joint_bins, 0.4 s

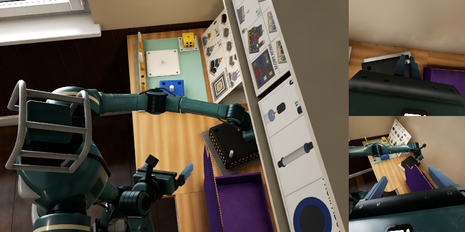R joints 84 38 -31 128 -90 89 9, 364 -61 516, 46 69 -56, 89 -32 33, 110. L joints 63 15 -45 52 -146 66 20, 730 192 170, 58 -3 -81, -6 -100 -1, 12. Torso joints 409. Base. Camera 357 -547 1623, 2 51 -86, 100 -7 -1

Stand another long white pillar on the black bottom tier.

127 128 128 128 128 128 128 255 126 122 123 110 129 112 125 18 129 128 128 128
